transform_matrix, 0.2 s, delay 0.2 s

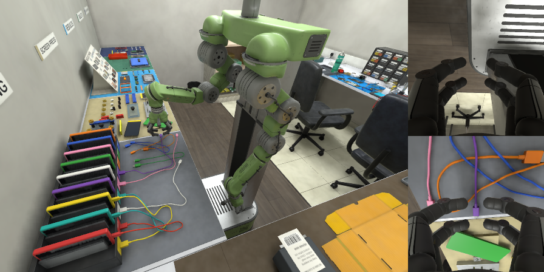R 382 -142 862, -1 -4 -100, 100 -8 0, 20, tips 19 -18 130, 18 18 131, -18 18 131, -18 -18 130. L 18 198 462, -27 0 -96, 0 -100 0, 30, tips 18 23 147, 18 -23 147, -18 -23 147, -18 23 147. Base. Camera 457 675 1495, -29 -72 -63, -94 35 4
right matrix: 0.075 0.997 -0.006 0.382 0.996 -0.075 -0.039 -0.142 -0.040 -0.003 -0.999 0.862; gripper: 0.020; thumb: 0.019 -0.018 0.130; index: 0.018 0.018 0.131; middle: -0.018 0.018 0.131; ring: -0.018 -0.018 0.130
left matrix: 0.964 0.003 -0.266 0.018 0.003 -1.000 0.000 0.198 -0.266 0.000 -0.964 0.462; gripper: 0.030; thumb: 0.018 0.023 0.147; index: 0.018 -0.023 0.147; middle: -0.018 -0.023 0.147; ring: -0.018 0.023 0.147
base: 0.000 0.000 0.000

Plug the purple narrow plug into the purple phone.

right matrix: 0.078 0.997 -0.004 0.382 0.997 -0.078 -0.023 -0.143 -0.023 -0.002 -1.000 0.850; index: 0.018 0.019 0.130; middle: -0.018 0.019 0.131
left matrix: 0.964 0.002 -0.266 0.018 0.003 -1.000 0.000 0.197 -0.266 -0.001 -0.964 0.462; thumb: 0.018 0.023 0.146
